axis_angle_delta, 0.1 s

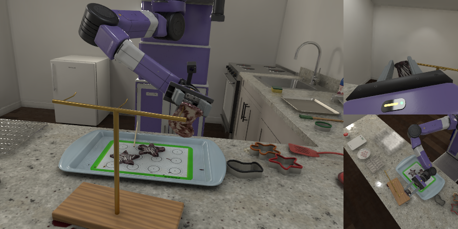R 981 126 259, 98 9 18, 2 -94 33, 45. Camera 1455 114 398, -94 -6 -33, -8 99 6

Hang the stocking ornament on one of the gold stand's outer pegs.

position: 0.2 -0.1 0.0; rotation: -0.24 0.54 0.81 0.1; gripper: 3.9
